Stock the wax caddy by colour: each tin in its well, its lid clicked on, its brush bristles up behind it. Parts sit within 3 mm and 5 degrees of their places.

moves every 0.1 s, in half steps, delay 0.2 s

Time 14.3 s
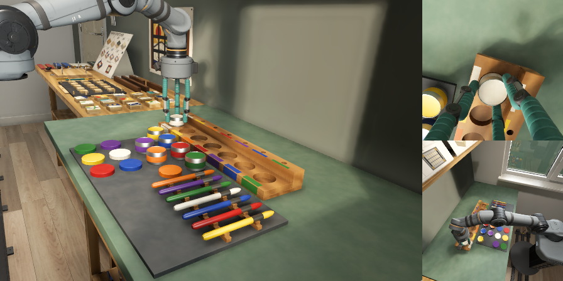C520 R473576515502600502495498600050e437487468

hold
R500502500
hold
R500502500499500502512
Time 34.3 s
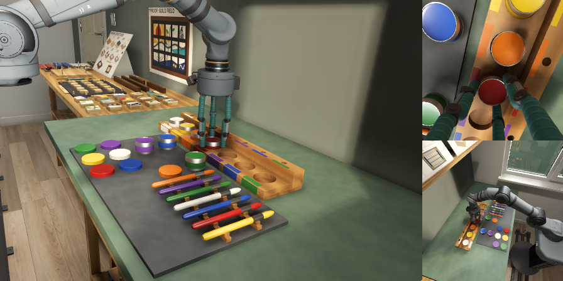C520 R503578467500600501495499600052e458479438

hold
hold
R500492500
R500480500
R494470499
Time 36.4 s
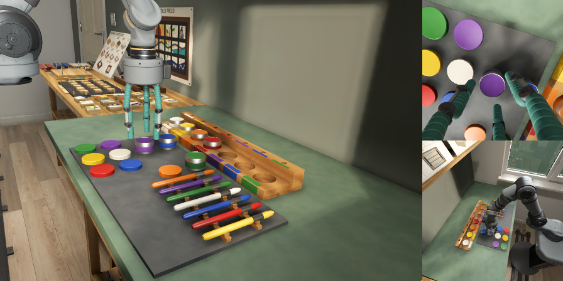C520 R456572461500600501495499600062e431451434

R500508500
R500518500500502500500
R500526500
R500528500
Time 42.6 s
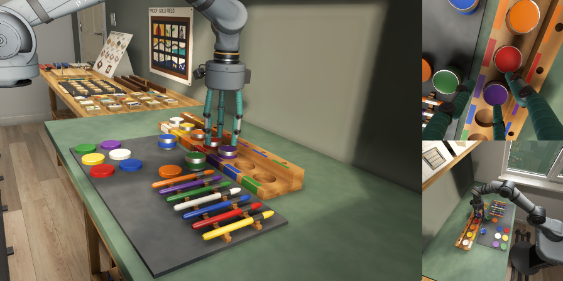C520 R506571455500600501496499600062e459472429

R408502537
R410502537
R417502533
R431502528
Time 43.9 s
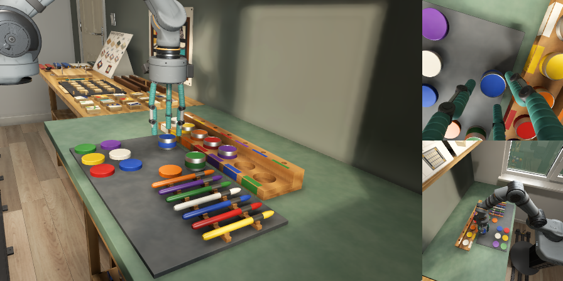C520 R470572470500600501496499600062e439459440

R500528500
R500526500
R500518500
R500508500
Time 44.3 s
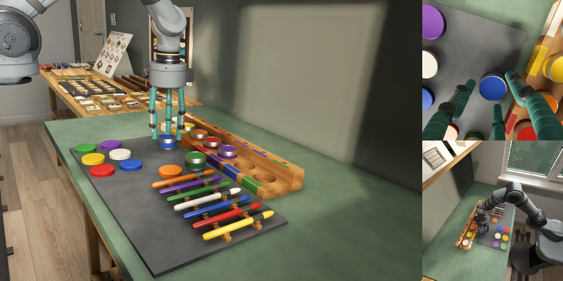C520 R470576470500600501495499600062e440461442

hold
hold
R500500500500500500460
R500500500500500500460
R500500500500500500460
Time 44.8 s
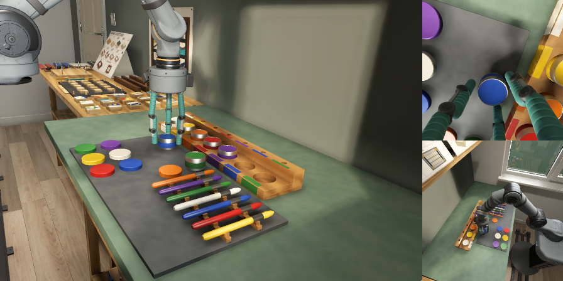C520 R470578470500600501495499600062e441462442

R500500500500500500460
R500500500500500500460
R500500500500500500490
R500500500500500500490
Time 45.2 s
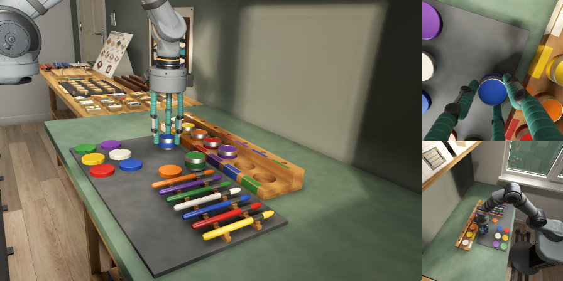C520 R470578470500600501495499600051e441462442

R500500500500500500490
R502498501
R503486499
R505470496
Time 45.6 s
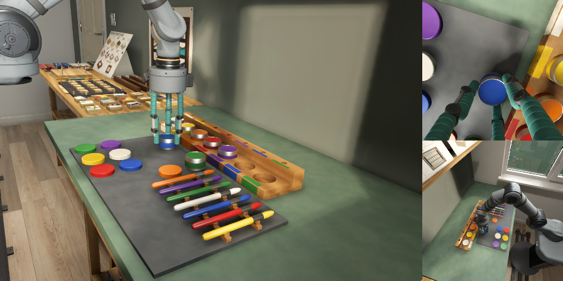C520 R470578470500600501495499600050e441462442

R520448486
R542436475
R565450458
R582474448
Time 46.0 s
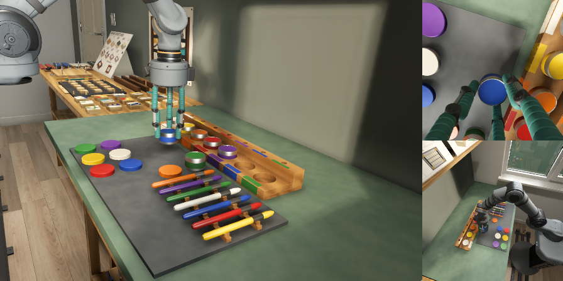C520 R472572469500600501495499600050e440459439

R591490444
R592498442
R592500442
R592500442
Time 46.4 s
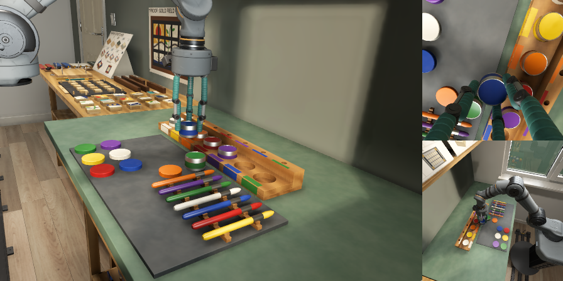C520 R488565458499600501495499600050e447460431

R592500442
R591502444
R584512449
R569524459
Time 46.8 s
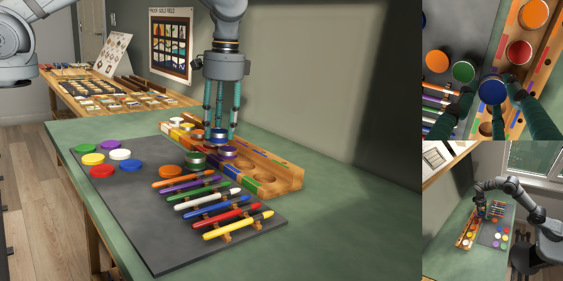C520 R506565447499600500495500600050e459469423

R543532476
R519530490
R505518498
R500504500
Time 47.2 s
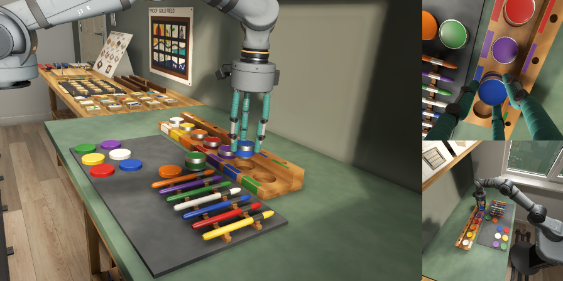C520 R523569436499600501495499600050e469481418

hold
hold
R499508502
R500518500
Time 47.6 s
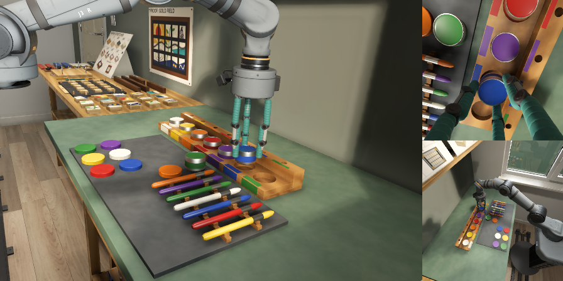C520 R523572435500600500495500600050e469482418

R500524500501500498500
R500522500
R498518499
R500516500
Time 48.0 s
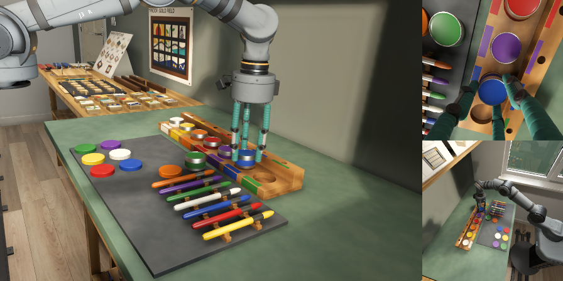C520 R523575436500600501495499600050e470483418

hold
hold
hold
R500502500500500500512
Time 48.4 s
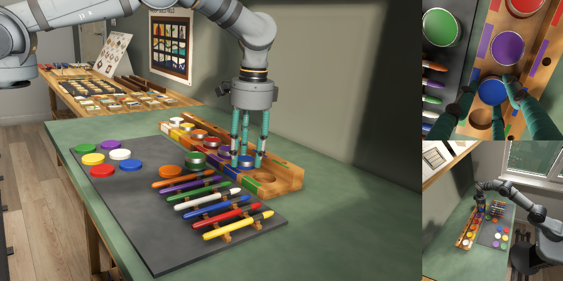C520 R523578436501600501495499600050e470484418

hold
hold
hold
hold
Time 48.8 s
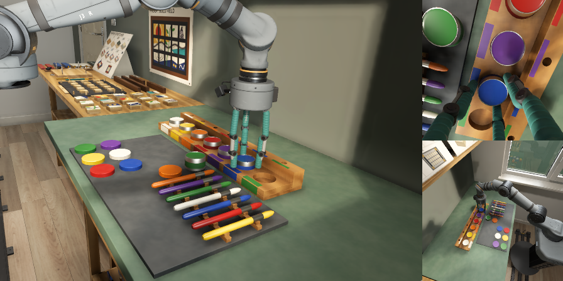C520 R523578436501600501495499600058e470484418

hold
R500490500
R500476500
R491466500
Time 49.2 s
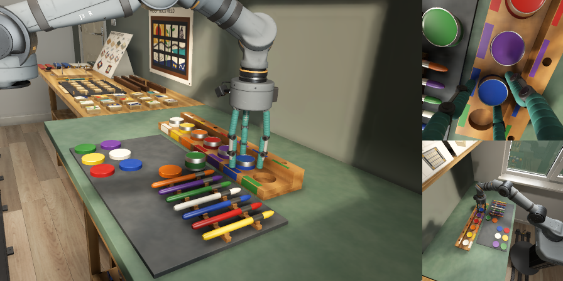C520 R523578436501600501495499600062e470484418

R475466500
R448476503
R416492506501500498500
R399500505e443422495
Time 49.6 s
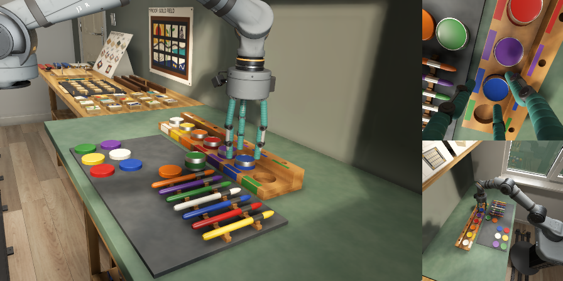C520 R519572436501600501495499600062e467478418

R392502504501500498500
R410504500
R435504502501500503500
R464504503
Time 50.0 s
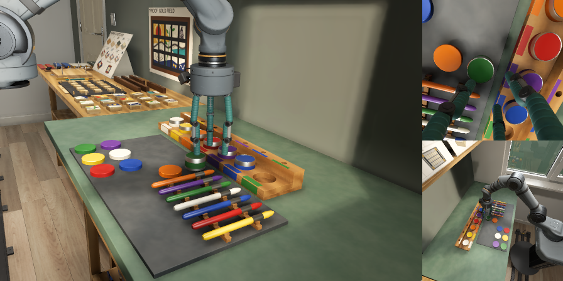C520 R501571437504600502495498600062e455462417

R487502499
hold
hold
hold
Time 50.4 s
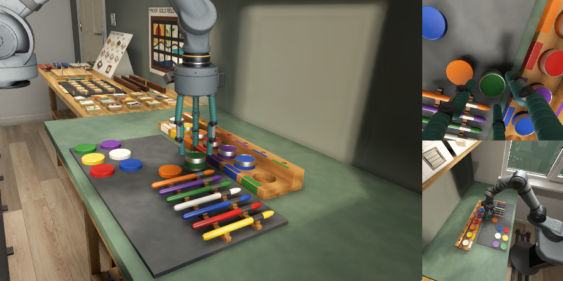C520 R492572438503600503495498600062e451458418

R500508500
R500518500
R500526500
R500528500
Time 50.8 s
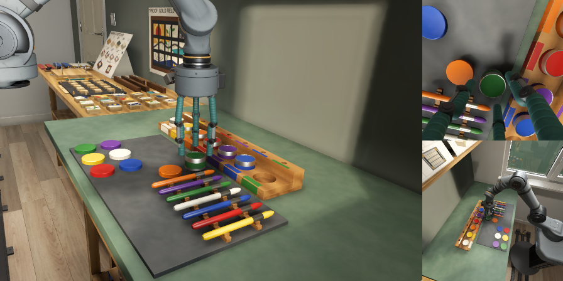C520 R492573437503600502495498600062e451458418

R500522500
R500514500
hold
hold
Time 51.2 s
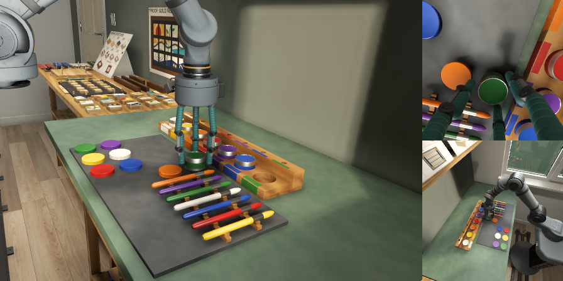C520 R492578437503600502495498600062e454461419

R500500500500500500460
R500500500500500500460
R500500500500500500460
R500500500500500500460
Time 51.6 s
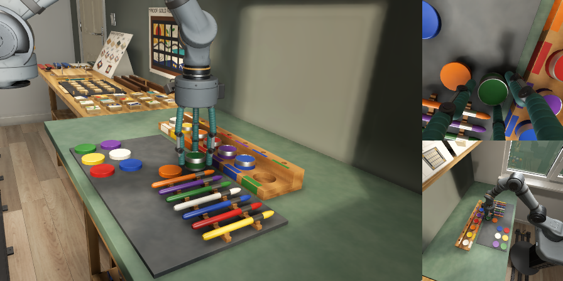C520 R492579438503600502495498600059e454461419

R500500500500500500490
R500500500500500500490
R500498500500500500490
R500488500
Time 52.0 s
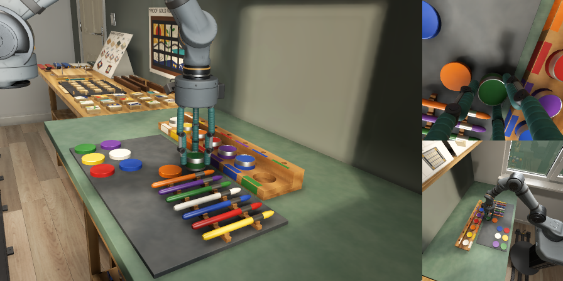C520 R492579438503600502495498600050e454461419

R503474499
R515454494
R533442486
R557450477
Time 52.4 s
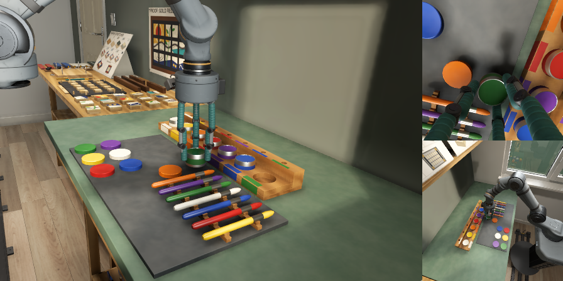C520 R492575437503600502495498600050e453460419

R575466469
R587484464
R591496464
R591504464
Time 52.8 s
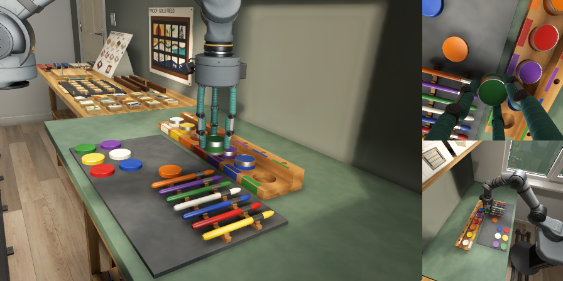C520 R503565433502600502495498600050e455460414

R590508463
R583516467
R574524471
R548526484
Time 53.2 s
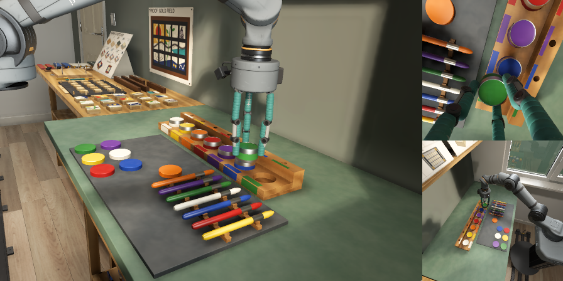C520 R524566423501600502495498600050e467473409

R524522495
R509512500
hold
hold
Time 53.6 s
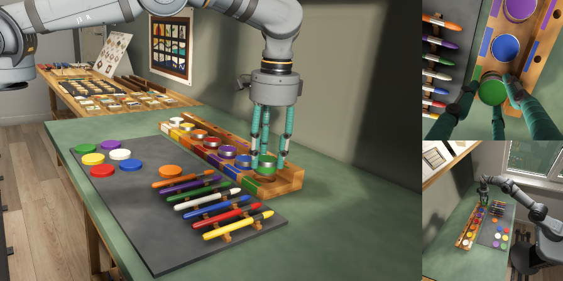C520 R533571420502600502495498600050e474487407

R500498500
R500500500
R501510498
R499518497
R501522498501500498500
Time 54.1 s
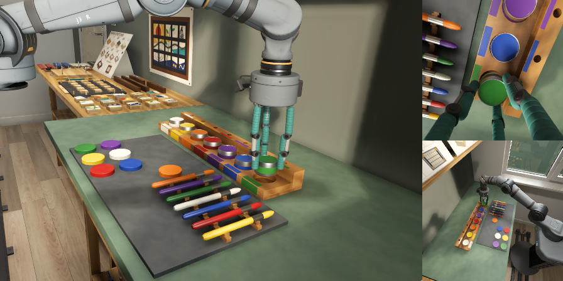C520 R533571420503600502495498600050e474487407

R500522500
R499520502
R500516500
R500508500
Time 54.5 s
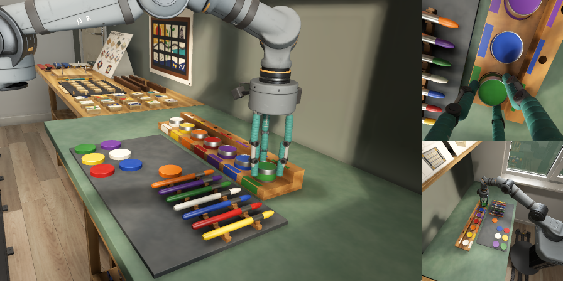C520 R533575419503600503495498600050e475488407

hold
hold
R500500500500500500516
hold
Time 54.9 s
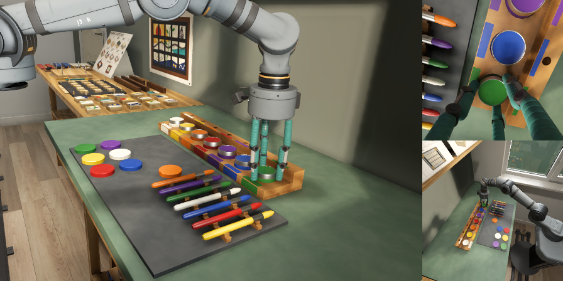C520 R533578419503600503495498600050e475489407

hold
hold
hold
hold
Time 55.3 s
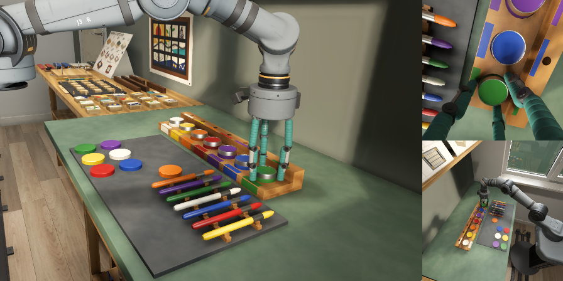C520 R533578419503600503495498600061e475489407

R500494500
R500480500
R487468502
R465466505
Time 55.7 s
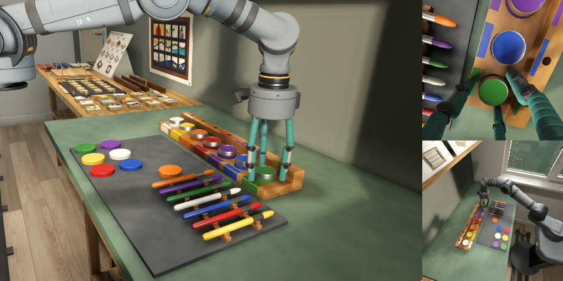C520 R533578419503600503495498600066e475488407

R435476509499500502500
R410490513
R395502514498500503500
R389508513
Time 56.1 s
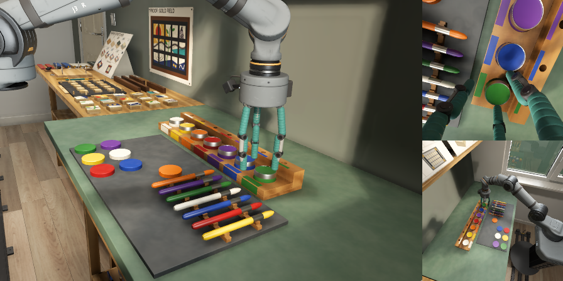C520 R526572420503600503495498600066e470477407

R390508512497500505500
R387508512
R392510513
R396510513497500505500
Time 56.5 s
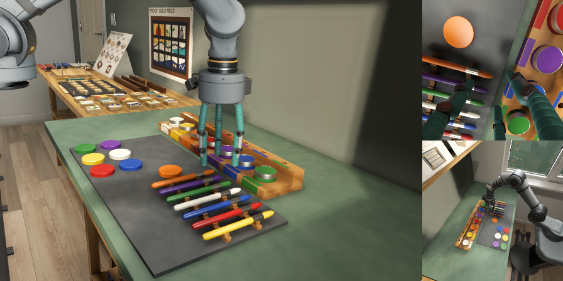C520 R503573424503600502495498600066e458461410

R416508510
R441504508
R469502503
R488502500
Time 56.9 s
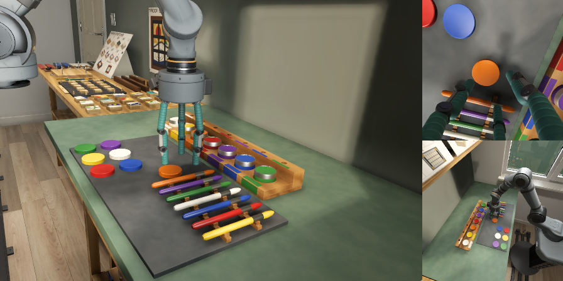C520 R481574428502600501495499600066e448454414

hold
hold
hold
R500506500
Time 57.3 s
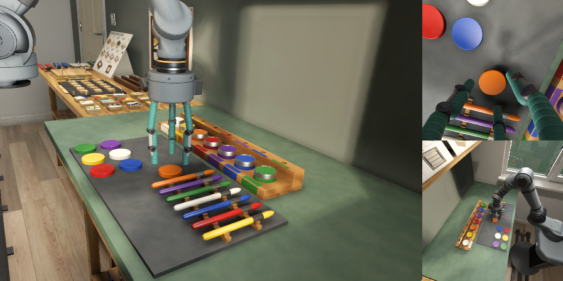C520 R477575428501600500495500600066e446453415

R499514502502500501500
R497522501
R498528499
R500526500
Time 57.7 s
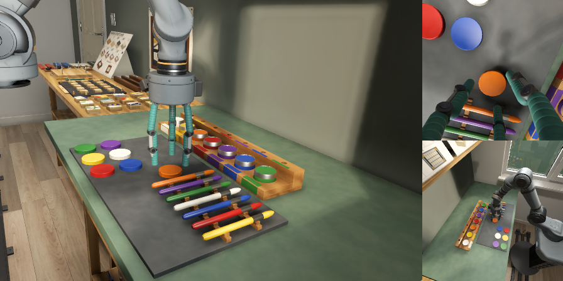C520 R477576428500600501495499600066e447454415

R500522500
R500512500
R500506500
hold
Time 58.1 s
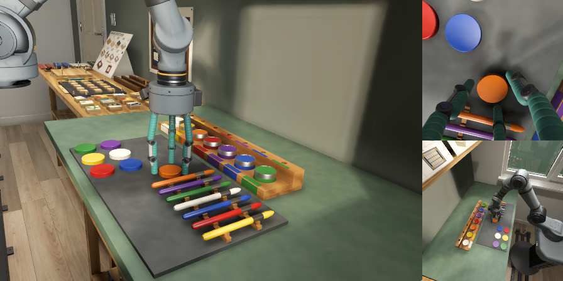C520 R477582428500600501495499600066e451457416

hold
R500500500500500500460
R500500500500500500460
R500500500500500500460
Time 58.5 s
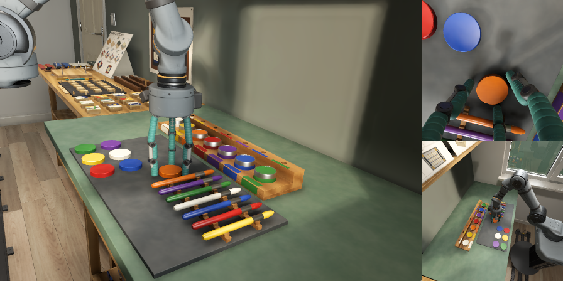C520 R477583428500600501495499600066e451457417

R500500500500500500460
R500500500500500500490
R500500500500500500490
R500500500500500500490
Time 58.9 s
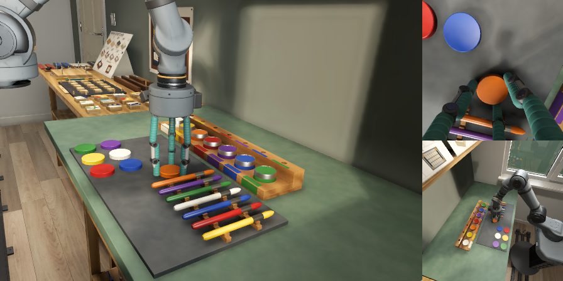C520 R477583428500600501495499600055e451457417

hold
R500498500
R500486500
R502472508
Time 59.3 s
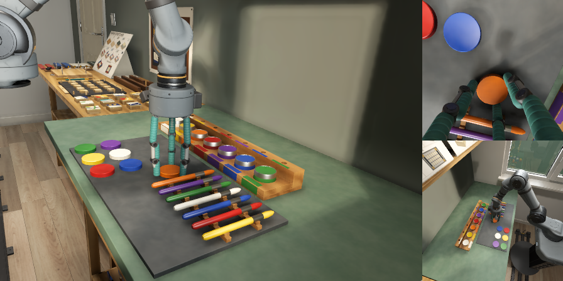C520 R477583428500600501495499600054e451457417

R507458532
R515452559
R522466583
R527484598
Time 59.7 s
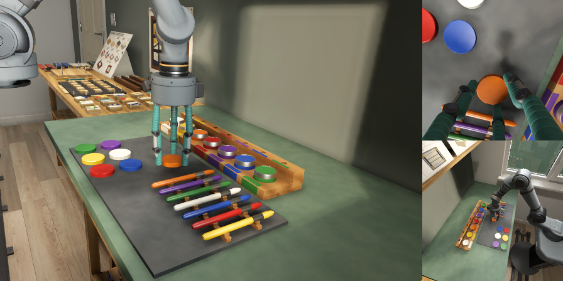C520 R478575433500600501495499600054e448455417

R529496604
R528498605
R526498604
R527500603
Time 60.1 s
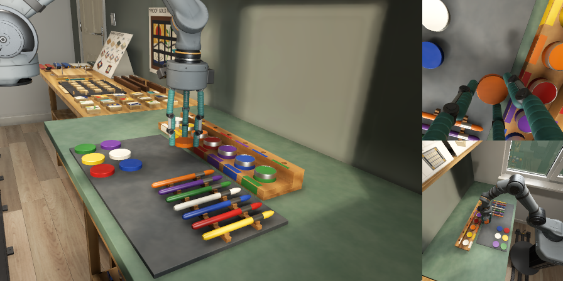C520 R485572453499600500495500600054e447459428

R528500601
R525500590
R519498568
R513498542
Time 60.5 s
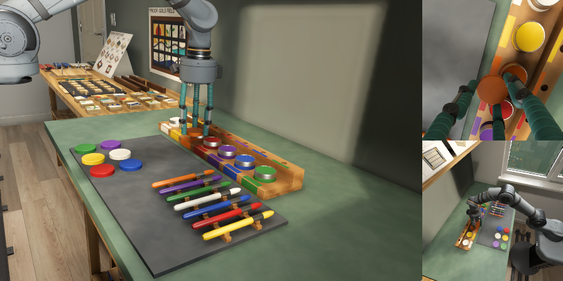C520 R491572475499600500495500600054e449470442

R507500520
R503500506501500498500
hold
hold
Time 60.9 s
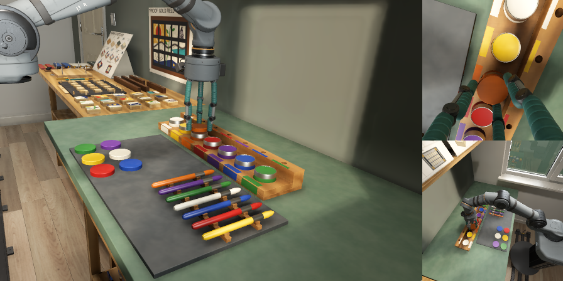C520 R493572483500600501495499600054e450477448

R501506498
R501512498
R501516498
R500516500
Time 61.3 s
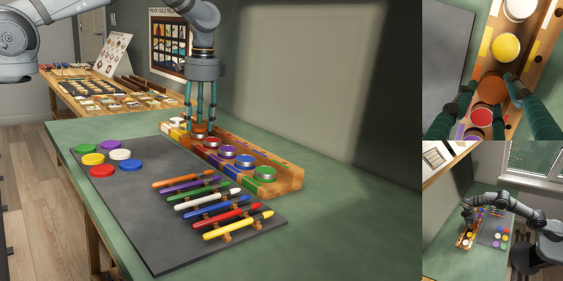C520 R493572483500600501495499600054e450477448

R500518500
R500518500
R500516500
R498520499
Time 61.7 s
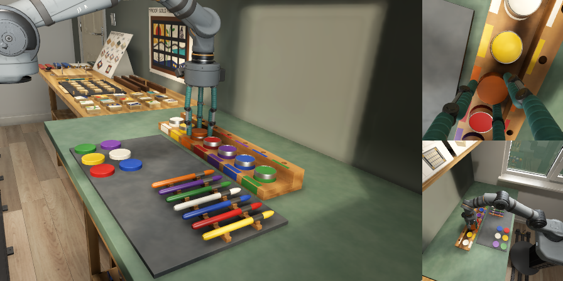C520 R493576483500600501495499600054e451479449

hold
hold
R498510499
R498502499
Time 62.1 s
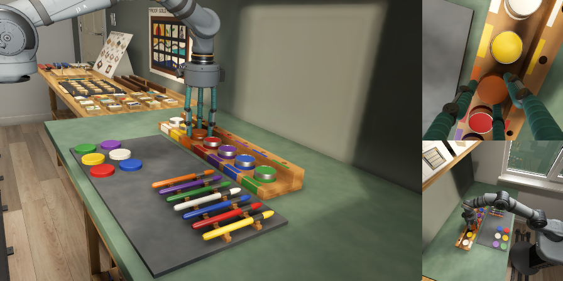C520 R493576483501600501495499600054e451479449

R498500499
R498500499500500500511
hold
hold
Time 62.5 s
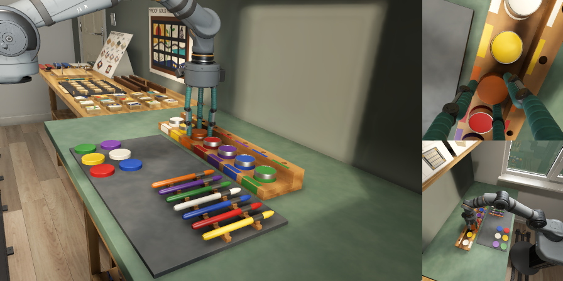C520 R493576483500600501495499600054e451478448

hold
R502496501
R502486501
R497478496
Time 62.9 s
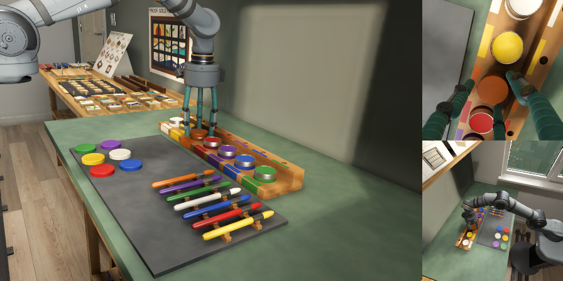C520 R493576483500600501495499600066e451478448

R487478483499502502500
R475484467500506500500
R456496448500514500500
R443502431499522502500
